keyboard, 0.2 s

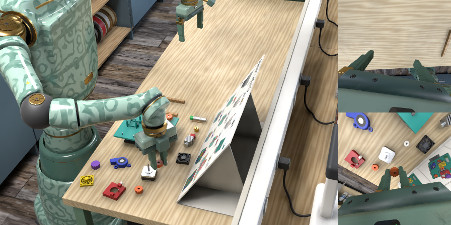R -92 978 1029, 0 100 -1, 84 0 55, 23. L 26 904 1659, 1 100 0, -60 0 -80, 110. Base. Camera 1055, -4 61 79, 100 6 0

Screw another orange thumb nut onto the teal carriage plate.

R> a2 r6 w44 q1 x3
